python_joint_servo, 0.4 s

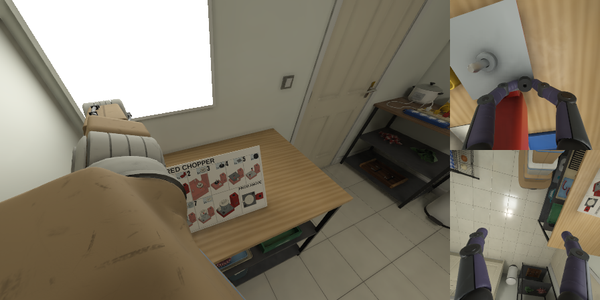R joints 150 -10 -146 64 -67 81 58, 409 -137 559, 0 0 -100, 0 100 0, 126, tips 0 -74 146, 0 74 147. L joints -28 85 -66 51 6 34 -24, -8 743 59, 0 0 -100, 42 91 0, 19, tips 0 18 146, 0 -18 146. Torso joints 682. Base. Head 57 40. Camera 59 76 721, 41 64 -65, 84 -54 0
right.servo_j([2.626, -0.177, -2.555, 1.109, -1.164, 1.412, 1.005])
right.gripper.move(0.126)
right.move_thumb(0.000, -0.074, 0.146)
right.move_index(0.000, 0.074, 0.147)
left.servo_j([-0.495, 1.477, -1.154, 0.899, 0.104, 0.586, -0.415])
left.gripper.move(0.019)
left.move_thumb(0.000, 0.018, 0.146)
left.move_index(0.000, -0.018, 0.146)
torso.move(0.682)
base.move(0.000, 0.000, 0.000)
head.move(1.001, 0.701)

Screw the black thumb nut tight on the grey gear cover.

right.servo_j([2.626, -0.176, -2.554, 1.110, -1.164, 1.411, 1.005])
left.servo_j([-0.393, 1.482, -1.298, 0.897, 0.154, 0.582, -1.267])
left.gripper.move(0.004)
left.move_thumb(0.000, 0.005, 0.141)
left.move_index(0.000, 0.002, 0.138)
